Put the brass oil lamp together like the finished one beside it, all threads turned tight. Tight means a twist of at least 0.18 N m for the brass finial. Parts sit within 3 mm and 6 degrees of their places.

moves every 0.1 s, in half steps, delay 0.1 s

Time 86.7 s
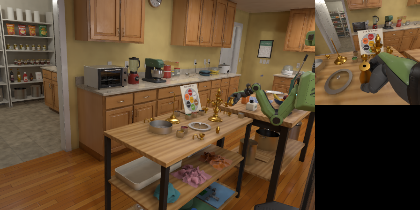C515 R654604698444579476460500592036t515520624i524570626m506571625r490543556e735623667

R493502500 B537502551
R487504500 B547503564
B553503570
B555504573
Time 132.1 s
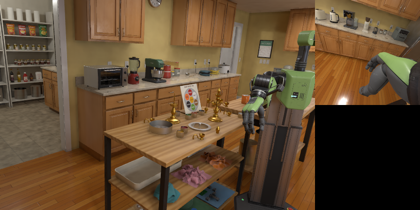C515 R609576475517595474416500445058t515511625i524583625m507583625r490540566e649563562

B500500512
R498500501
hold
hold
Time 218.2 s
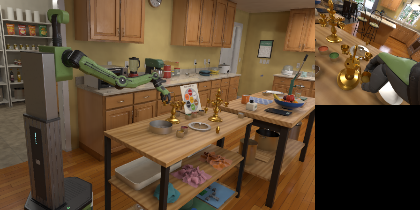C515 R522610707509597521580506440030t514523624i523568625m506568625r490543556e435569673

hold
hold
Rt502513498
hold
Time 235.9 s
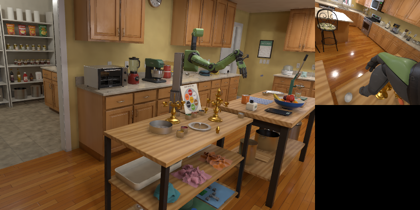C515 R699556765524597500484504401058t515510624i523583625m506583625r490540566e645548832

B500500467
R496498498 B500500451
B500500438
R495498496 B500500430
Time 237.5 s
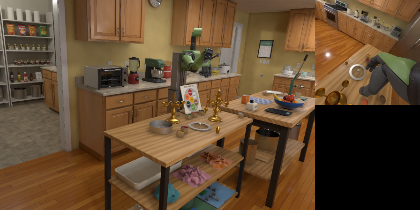C515 R613556739522597490444504417058t515510624i523583625m506583625r490540566e591548822

hold
hold
hold
hold
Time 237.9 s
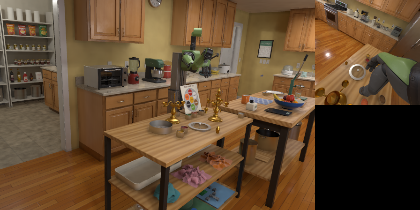C515 R612556739522597490444504417058t515510624i523583625m506583625r490540566e591548822

hold
hold
R538514507500486503500
R575526513502474506500
R600536523503468508500
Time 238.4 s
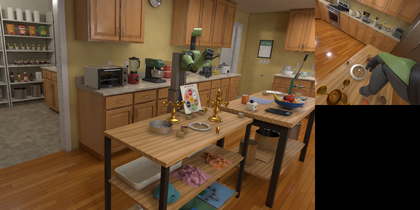C515 R617558740521597492449504414058t515510624i523583625m506583625r490540566e592549823

R602534526502468506500
R602532533504468505500
R597528539504470502500
R596526545504474502500
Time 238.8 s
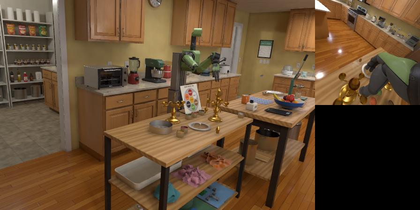C515 R637565746518598499470504405058t515510624i523583625m506583625r490540566e602553825

R596526551506476501500
R593524557507478500500
R590520563506480498500
R586520568508482497500
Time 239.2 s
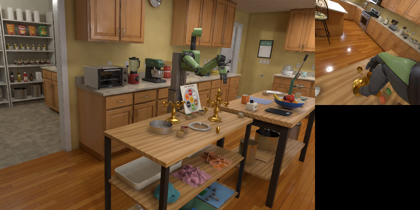C515 R656570758517598505486508401058t515510624i523583625m506583625r490540566e611558830

R581520571510484497500
R576520578510488497500
R570520583512490496500
R562524589512494496500
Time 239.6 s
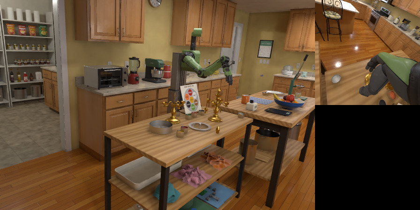C515 R671574773518597513496514401058t515510624i523583625m506583625r490540566e620563836

R553528590514498495500
R540540593514502495500
R525550589512506493500
R506566581511510494500
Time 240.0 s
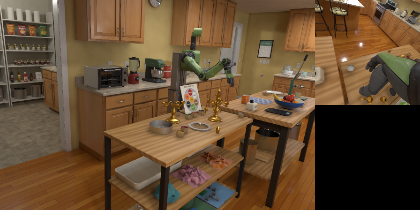C515 R681583794523595523497524403058t515510624i523583625m506583625r490540566e625575846

R488580567508514494500
R469590546502514496500
R456594531496512498500
R446594515493508500500
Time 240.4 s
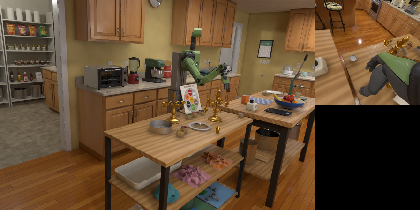C515 R677598804527593523490526404058t515510624i523583625m506583625r490540566e619587853

R440592507488504501500
R436588501486500501500
R432586499482496503500
R428582497481492504500
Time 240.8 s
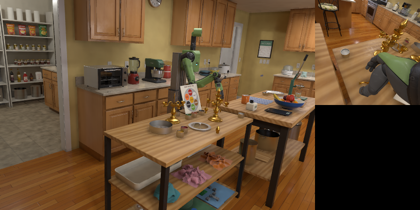C515 R665617805528595514488518402058t515510624i523583625m506583625r490540566e603599861

R425578497479488506500
R432566499479484506500
R443552501481484504500
R466530501488490501500
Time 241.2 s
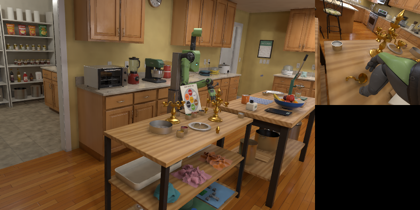C515 R650632804523597503497503400058t515510624i523583625m506583625r490540566e582605867

R487512500496496501500
hold
hold
hold
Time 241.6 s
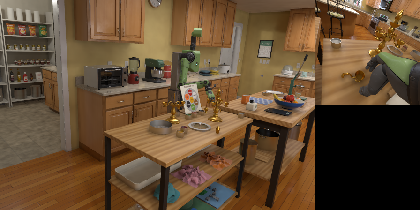C515 R647634804523597500500500400058t515510624i523583625m506583625r490540566e575606868

hold
hold
hold
R500500500
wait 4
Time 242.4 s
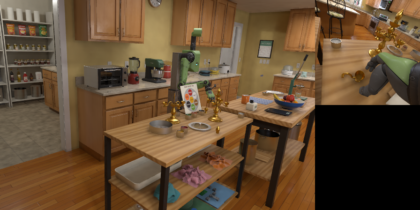C515 R647634804523597500500500400058t515510624i523583625m506583625r490540566e575606868

hold
R518516481500496500500
R534532465500492500500
R533540468500492500500
R520540483500494500500
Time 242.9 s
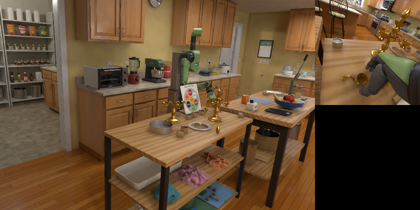C515 R651639800523597501503500400058t515510624i523583625m506583625r490540566e579606867

R505534494500496500500
R500526500499496498500
R498516501
hold
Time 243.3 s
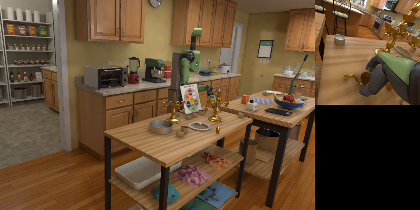C515 R653645798523597502507500400058t515510624i523583625m506583625r490540566e581606868

hold
Rt500504500i500496500m500496500
Rt500505500i500495500m500495500
Rt500505500i500495500m500495500
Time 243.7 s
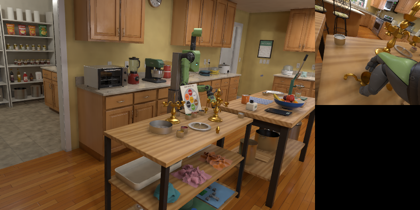C515 R653646798523597501507500400054t515512624i523581625m506581625r490540566e581606868

Rt500504500i500495500m500495500
Rt500504500i500495500m500495500
Rt500504500i500495500m500496500
Rt500504500i500495500m500496500
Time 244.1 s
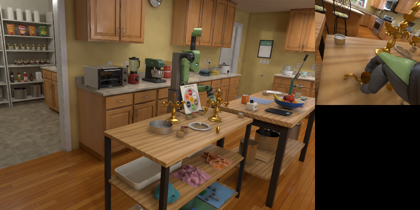C515 R653646798523597501507500400042t515517624i523575625m506575625r490540566e581606868

Rt500504500i500495500m500496500
Rt500504500i500495500m500496500
Rt500501500i500495500m500496500
Rt500499500i501500500m500496500
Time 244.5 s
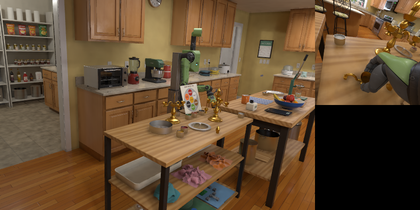C515 R652646798523597501507500400034t515521625i523570626m506570625r490540566e581606868

Ri500501500m500496501
Rt500503499i500498499m501500500
Rt500509499i499495499m500499499r500500499
Rt500514498i499493499m500497498r500500497
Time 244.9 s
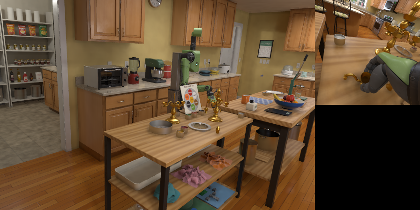C515 R652646798523597501507500400034t515520624i524569625m506568626r490540566e581606868

Rt501514498i499492499m500494498
Rr500500497
Rt501513497i499492498m500492498r500500497
hold
Rr500500497
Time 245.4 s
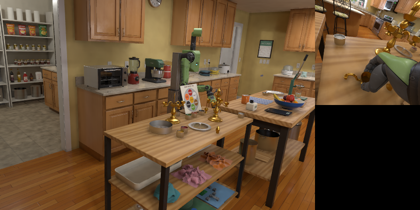C515 R652646798523597501507500400030t515522624i524567626m507568625r490540562e581606868

hold
R500496500m499494498r500501497
R500482500500502500500
R500466500500504500500
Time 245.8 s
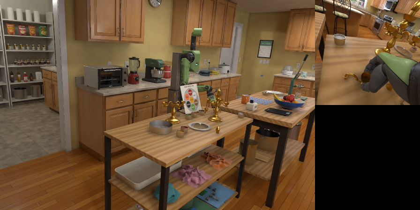C515 R652645798523597501506500400030t515522624i524567626m506568625r490541558e581606868

R501444502499504498500t502514497r500501499
R502428506496504498500
R502410519489498496500
R500400530482490493500r500501499
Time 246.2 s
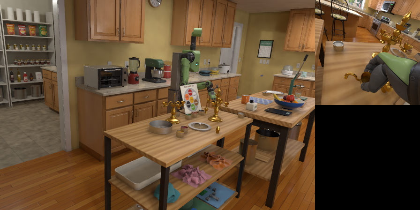C515 R653633799524597499504498400030t516522624i524567626m506568625r490542557e581605866

R496396541476482491500
R492398546473480490500
R486402548472480489500
R482406546471480492500
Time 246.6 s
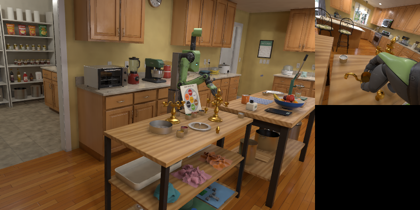C515 R651612806531594485515480403030t516522624i524567626m506568625r490543556e573604866

R478414544470478493500
R477422540469478496500
R477432530470478497500
R478442517472478499500
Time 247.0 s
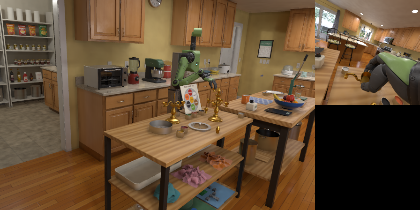C515 R647594814539587471528459413030t516522624i524567626m506568625r490543556e558599863

R480462490472476503500
R482480463476476508500
R480500430483478510500t500513497
R479510406488484511500
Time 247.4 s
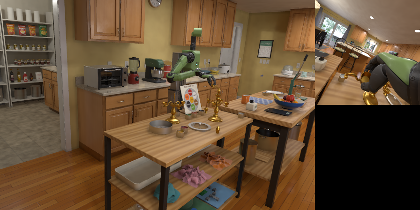C515 R643587810542582462542445428030t516522624i524567626m506568625r490543556e541580852

R475512394491490512500
R471510394494494509500
R465506396496498508500
R460500397498500507500
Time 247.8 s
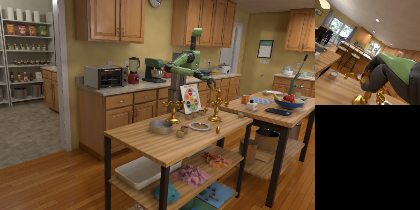C515 R637590789539583460552445434030t515522624i524567625m506568625r490543556e534553840

R456492398499500506500
R453486400501500504500
R449480403501502504500
R447474407501504504500
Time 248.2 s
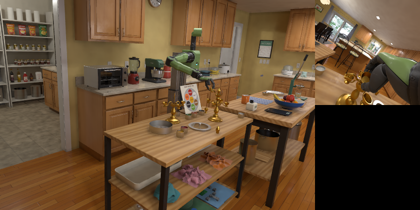C515 R628588767536585460554447434030t515522624i524567625m506568625r490543556e535538835

R444468409501504504500
R444462412502504503500
R440454417504504502500
R439450423504504502500
